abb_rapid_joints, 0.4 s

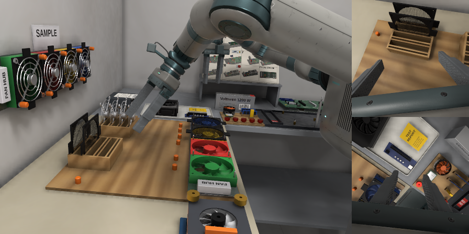R joints 103 76 -80 115 -77 109 -78, 464 -461 176, 0 0 -100, -87 -50 0, 56. L joints 113 9 -112 95 -104 80 -71, 712 19 127, 55 22 -81, 37 -93 0, 128. Torso joints 547. Base. Camera 555 778 385, 4 -95 -30, -100 -7 6
T_ROB_R: MoveAbsJ [103.4,75.6,-80.1,114.9,-76.9,108.8,-78.2], vmax, fine, tool0;
T_ROB_R: g_MoveTo 56.1;
T_ROB_L: MoveAbsJ [112.5,8.7,-112.0,94.6,-104.3,80.4,-70.8], vmax, fine, tool0;
T_ROB_L: g_MoveTo 128.0;
Set_torso [547.1];
Set_base [0.0,0.0,0.0];

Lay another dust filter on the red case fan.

T_ROB_R: MoveAbsJ [103.3,75.7,-80.1,114.9,-77.0,108.8,-78.3], vmax, fine, tool0;
T_ROB_L: MoveAbsJ [110.7,15.8,-120.1,103.0,-135.5,68.1,-71.4], vmax, fine, tool0;
Set_base [0.0,-0.1,0.0];
